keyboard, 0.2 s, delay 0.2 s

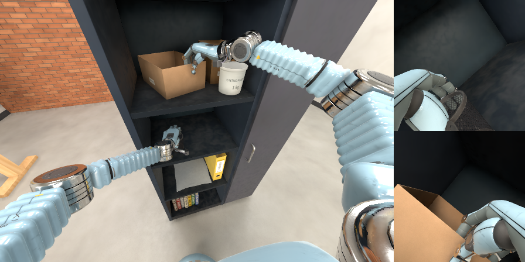R -22 174 598, -28 92 28, -64 -39 66, 0, tips 17 77 124, 24 94 126, 6 94 126, -11 92 122, -27 95 105. L -113 555 545, 4 97 22, 1 22 -97, 101, tips 16 -30 128, 25 -148 127, 6 -147 127, -11 -149 122, -28 -151 106. Camera 1579, 0 66 75, 100 0 0

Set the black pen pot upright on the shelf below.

R> z5 thumb 0 -4 -1 index 0 4 1 middle 0 4 0 ring 0 3 0 little 0 4 0 L> r14 i2 j1
